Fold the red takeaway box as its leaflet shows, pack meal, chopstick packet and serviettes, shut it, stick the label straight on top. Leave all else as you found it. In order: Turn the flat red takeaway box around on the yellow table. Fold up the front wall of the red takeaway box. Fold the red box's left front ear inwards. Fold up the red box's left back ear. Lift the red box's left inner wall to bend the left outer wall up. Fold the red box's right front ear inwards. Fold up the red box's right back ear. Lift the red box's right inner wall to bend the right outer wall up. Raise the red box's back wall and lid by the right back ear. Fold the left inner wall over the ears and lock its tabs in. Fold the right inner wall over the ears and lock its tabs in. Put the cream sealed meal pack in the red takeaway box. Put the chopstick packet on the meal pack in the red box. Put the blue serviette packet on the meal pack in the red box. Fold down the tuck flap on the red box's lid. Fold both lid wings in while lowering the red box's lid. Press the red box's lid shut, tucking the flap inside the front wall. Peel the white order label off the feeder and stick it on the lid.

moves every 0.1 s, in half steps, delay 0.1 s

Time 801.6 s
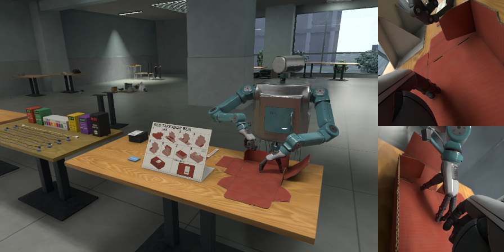C517 R594655609503600491534491406026t516518606i516575608m506543574e547617696 L616673572498600499599502483096t515512623i521394624m505392624e704625596

R538528532500524500500
R517538510500514500500
R500534490502508500500
R490524476
R486508468
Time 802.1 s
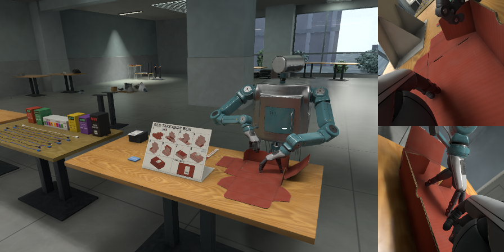C517 R600661613502600491518491402026t516518606i516575608m506543574e551625699 L616673572498600499599502483096t515512623i521394624m504392624e704625596

R485494471500498500500
R488480482500492498500t500501500
R488470493498486499500
R476472495496478499500t501501500
R463480492495472497500t500501500
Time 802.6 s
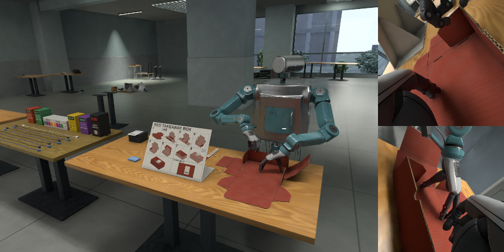C517 R597657609503599490526490404026t517518607i516575608m506543574e550622696 L616673572498600499599502483096t515512623i521394624m504392624e704625596

R449494485493468496500
R441506475491468496500t499500500
R435516460493476497500
R434526448495484497500
R436536437498492499500
